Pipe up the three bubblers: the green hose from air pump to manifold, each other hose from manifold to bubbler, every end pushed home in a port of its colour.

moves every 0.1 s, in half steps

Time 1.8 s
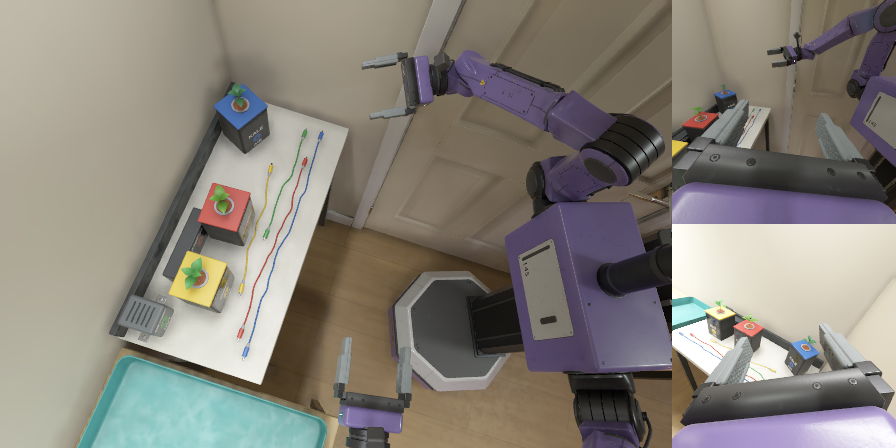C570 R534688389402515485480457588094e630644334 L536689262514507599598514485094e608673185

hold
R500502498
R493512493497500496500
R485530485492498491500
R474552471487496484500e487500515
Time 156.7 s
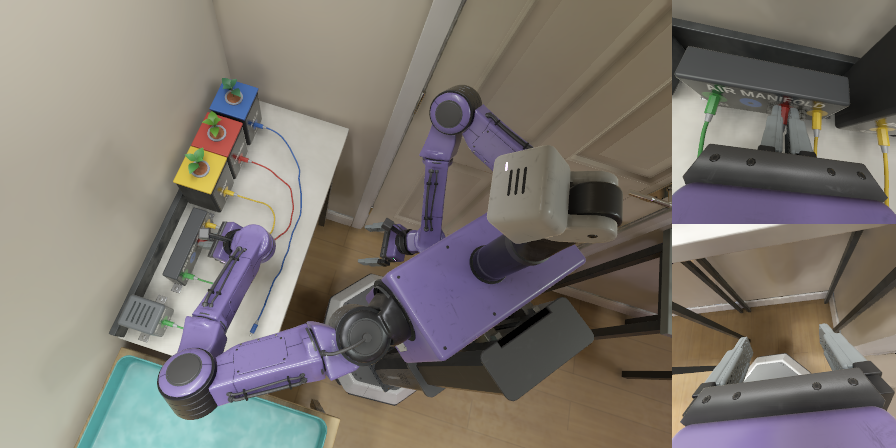C570 R548794336434574515522500598094e582689382 L439772330431569522530500595010e458696246

hold
hold
L485500504
L490498503
L496498499
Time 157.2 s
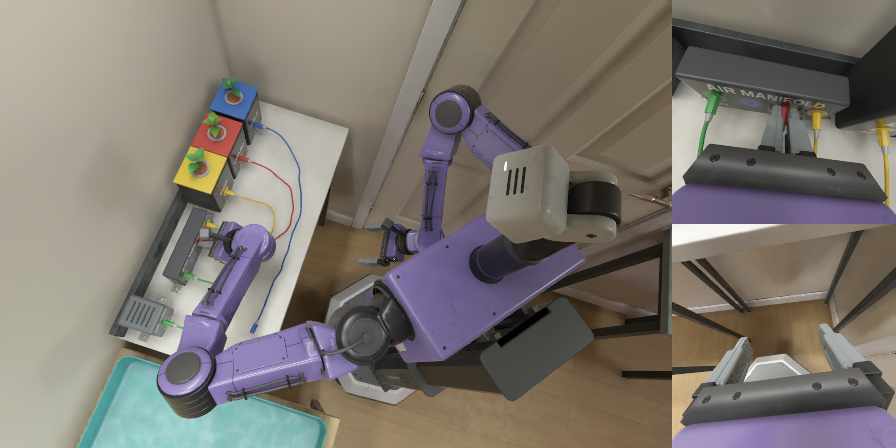C570 R548794336434574515522500598094e582689382 L439772330431569522530500595010e458696246

L501498498501500504514
hold
hold
L504500499
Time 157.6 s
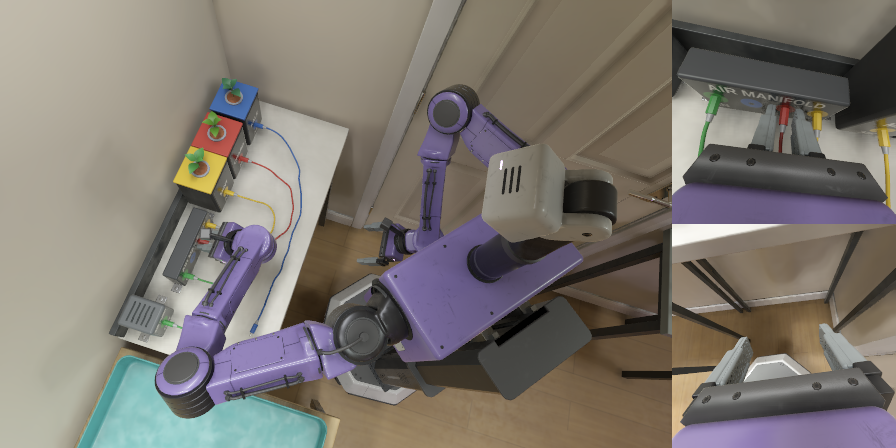C570 R547795337434574515522500598094e582689382 L439772330430568522530500595024e458696246

L504498499
L508486498
L512470497
L521456494
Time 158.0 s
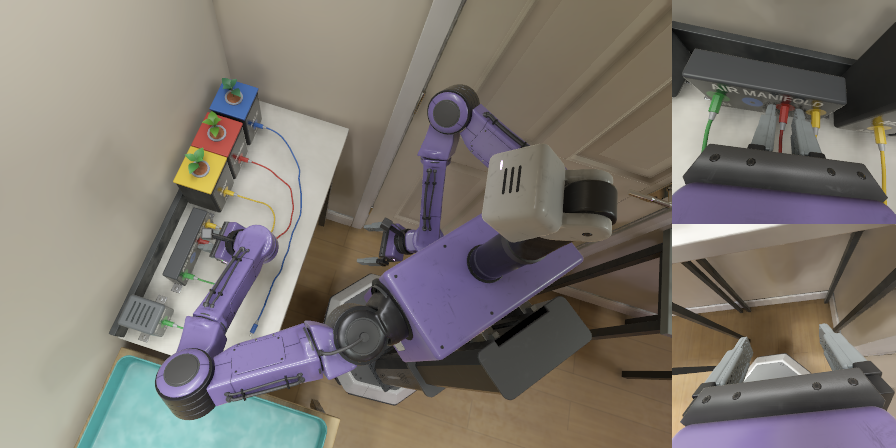C570 R547795337434574515522500598094e582689382 L440770329430568522530500595024e458696245

L529452490
L530458490
L525468492
L515482496
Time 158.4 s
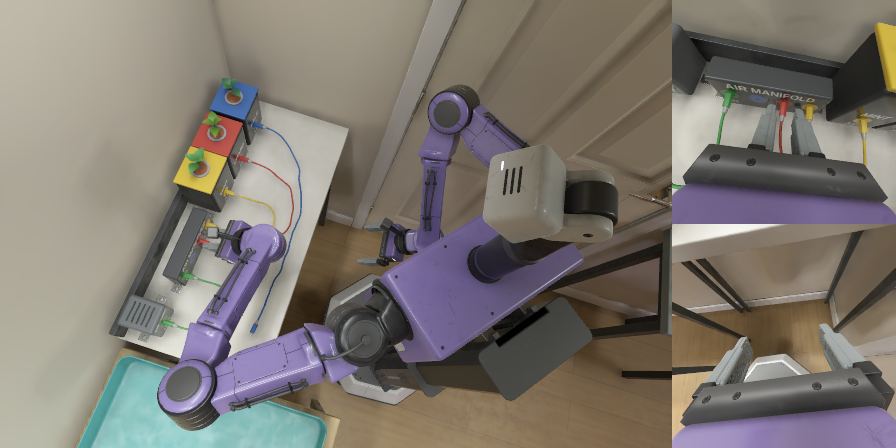C570 R547795336434574515522500598094e582689382 L445763328430568522530500595024e459696241

hold
hold
hold
L501504487500492500500
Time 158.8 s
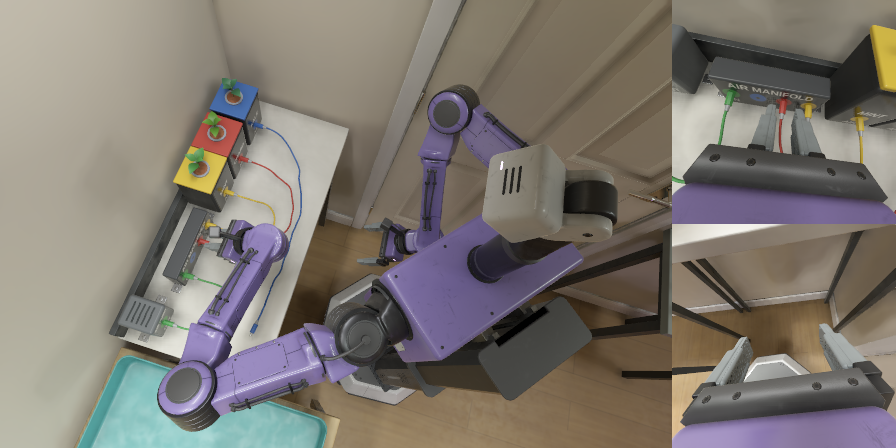C570 R547795337434574515522500598094e582689382 L446762328430568522530500595024e459696241

L500508475500482500500
L500512461500470500500
L498514451500462500500
L498516445500458500500
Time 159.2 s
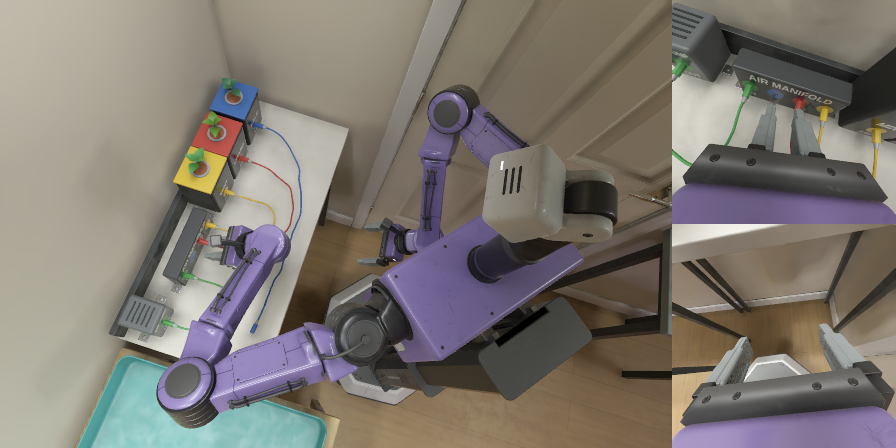C570 R547795337434574515522500598094e582689382 L445764321427568509512500599024e459695242

L501516442500456500500
L508516442500456500500
L516514442499456498500
L525512446499456498500
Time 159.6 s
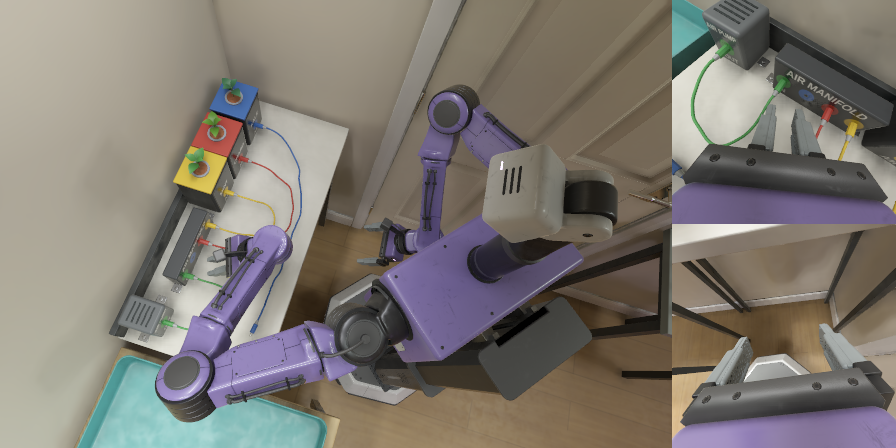C570 R547795336434574515522500598094e582689382 L447767310428568490485500599024e458695245

L532508448499456498500
L537508451500456500500
L539506451500456500500
L541506452500454500500
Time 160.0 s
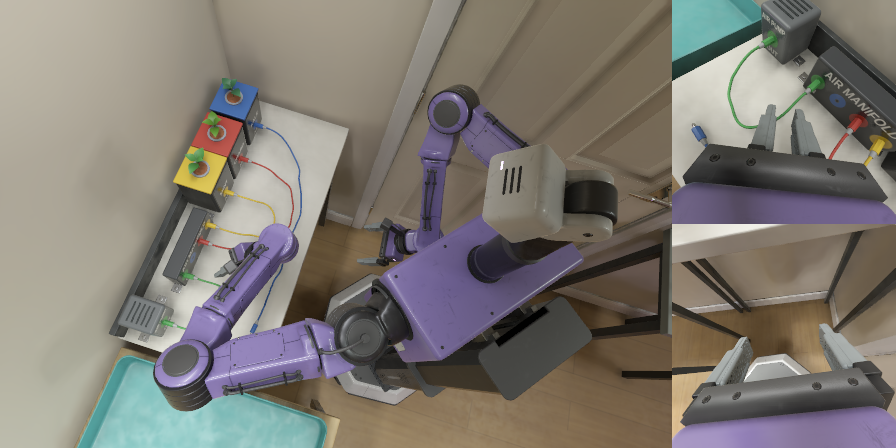C570 R547795337434574515522500598094e582689382 L453768301433568471460499592024e457694249

L541506452499454498500
L541506452499456498500
L541508452499456498500
L541508452500456500500
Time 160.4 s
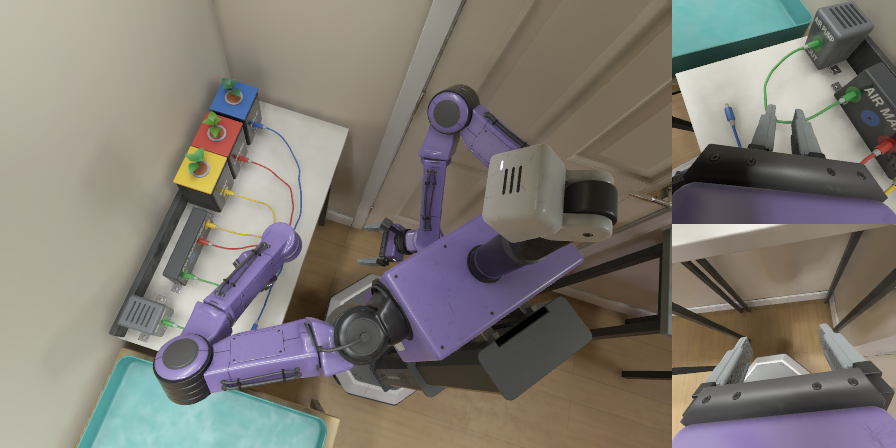C570 R547795337434574515522500598094e582689382 L461769293444569454436500577024e456694251

L541506452500456500500
L544506453500456500500
L544506453499456498500
L542508454499456498500
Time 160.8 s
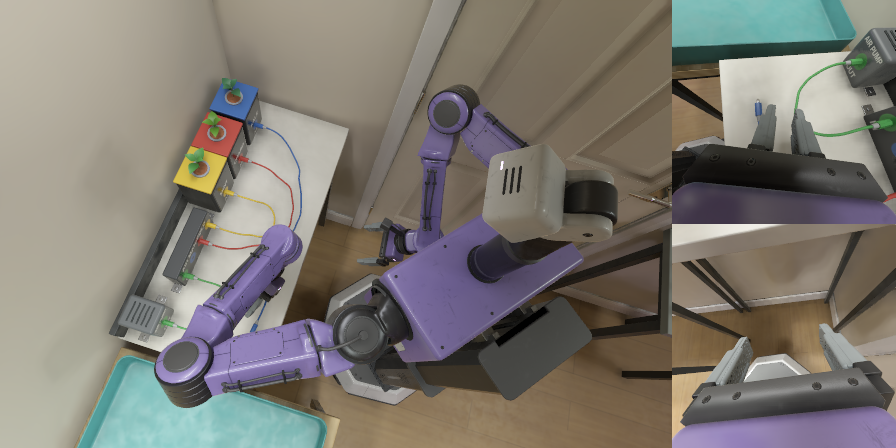C570 R547795337434574515522500598094e582689382 L468770285458569441418500557024e457696250

L539506459499458498500
L534506464500466500500
L526504475500476500500
L515502486500486500500
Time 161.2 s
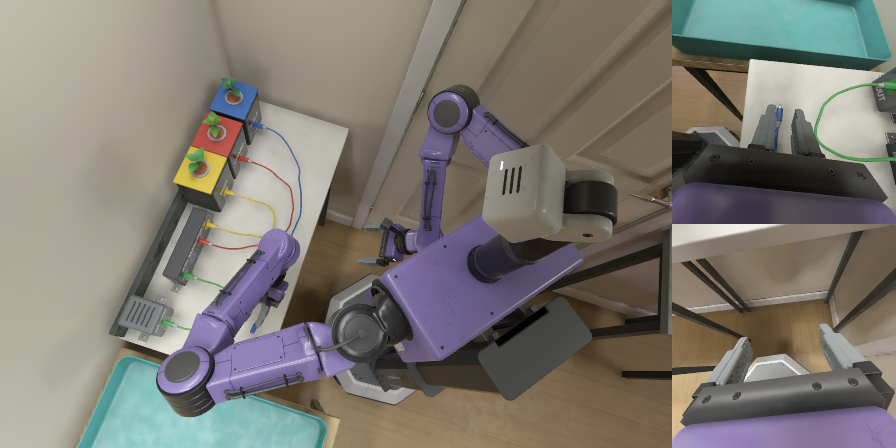C570 R547795336434574515522500598094e582689382 L474771279471569434408500540024e458697247

L507500494
hold
hold
L496520493500500500497
L494538485500500500495
